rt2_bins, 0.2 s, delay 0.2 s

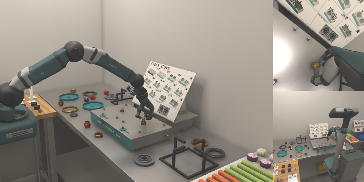R 688 -163 99, -31 4 -95, 93 -19 -31, 17, tips 17 25 107, 17 69 108, 6 43 74. Base. Camera -192 -1277 695, 57 77 -29, 80 -59 1

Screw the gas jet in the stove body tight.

0 129 128 129 133 147 192 209 128 128 128 128 128 128 128 128 128 128 128 128
